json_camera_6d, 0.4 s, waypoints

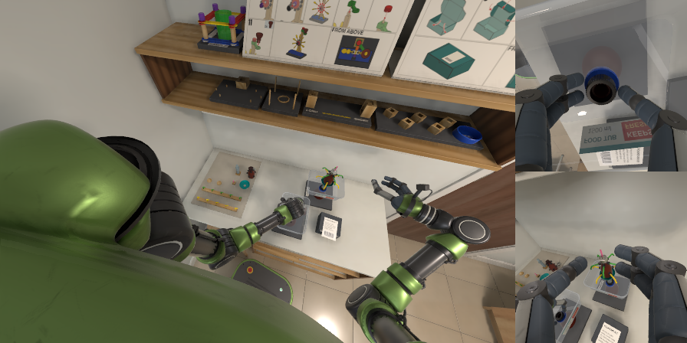R 467 41 648, -19 -58 79, 98 -7 18, 32, tips 0 -25 145, 12 24 147, -12 24 147. L 194 241 964, -1 56 83, 57 -68 47, 40, tips 0 29 145, 12 -28 147, -12 -28 146. Base. Camera 1060, 0 -55 -83
{"right": {"position": [0.467, 0.041, 0.648], "rotation": [0.053, -0.812, -0.582, 0.981, -0.068, 0.184], "gripper": 0.032, "thumb": [0.000, -0.025, 0.145], "index": [0.012, 0.024, 0.147], "middle": [-0.012, 0.024, 0.147]}, "left": {"position": [0.194, 0.241, 0.964], "rotation": [-0.824, -0.471, 0.314, 0.566, -0.679, 0.468], "gripper": 0.040, "thumb": [0.000, 0.029, 0.145], "index": [0.012, -0.028, 0.147], "middle": [-0.012, -0.028, 0.146]}, "base": [0.000, 0.000, 0.000]}

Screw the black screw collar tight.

{"right": {"position": [0.466, 0.040, 0.648], "rotation": [0.045, -0.815, -0.578, 0.982, -0.071, 0.177], "gripper": 0.033, "thumb": [0.000, -0.024, 0.145], "index": [0.012, 0.024, 0.147], "middle": [-0.012, 0.024, 0.147]}, "left": {"position": [0.195, 0.239, 0.964], "rotation": [-0.933, 0.301, -0.198, -0.360, -0.780, 0.511], "gripper": 0.040, "thumb": [0.000, 0.029, 0.145], "index": [0.012, -0.029, 0.147], "middle": [-0.012, -0.028, 0.146]}, "base": [0.000, 0.000, 0.000]}
